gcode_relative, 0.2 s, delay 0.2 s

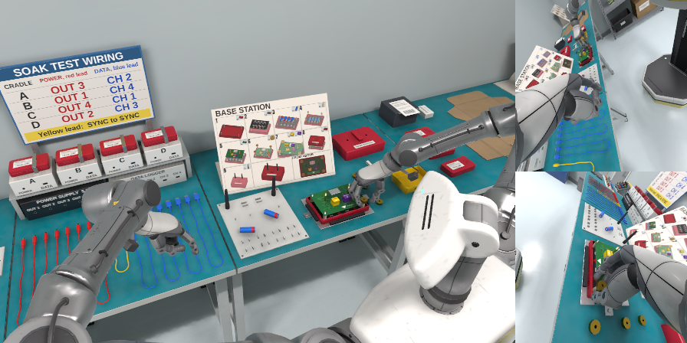R 518 -357 52, -2 -1 -100, 57 82 -2, 25, tips 15 30 134, 28 70 135, 7 73 135, -11 43 70. L 510 322 232, 0 14 -99, -7 99 14, 0, tips 27 -85 102, 31 -119 131, 6 -44 70, -11 -41 63. Base. Camera -112 455 998, 65 -40 -65, -54 -84 -1

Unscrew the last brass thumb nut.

T1 G91 G1 X-1.4 Y1.6 Z0.3 A0.2 B0.0 C-5.9 S25.8
T1 M100 (ring) 0.0 -0.4 1.3
T2 G91 G1 X-0.4 Y0.0 Z0.2
M100 (base) 0.3 -0.1 0.0
